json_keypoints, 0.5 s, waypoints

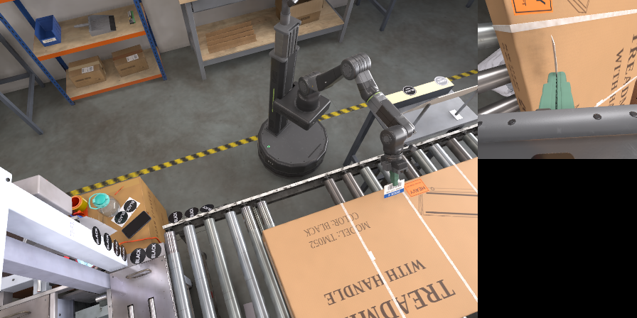R 739 -355 960, 53 -30 -80, 69 -39 61, 0. Base. Camera 664 -1189 2158, -38 34 -86, 74 67 -6
{"arm": {"points": [675.3, -319.3, 1055.2, 731.8, -350.8, 953.7, 745.7, -358.7, 965.8]}, "base": [0.0, 0.0, 0.000]}

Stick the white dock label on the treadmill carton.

{"arm": {"points": [691.6, -327.9, 1003.6, 740.5, -355.8, 897.1, 755.2, -364.1, 907.9]}, "base": [0.0, 0.1, 0.000]}
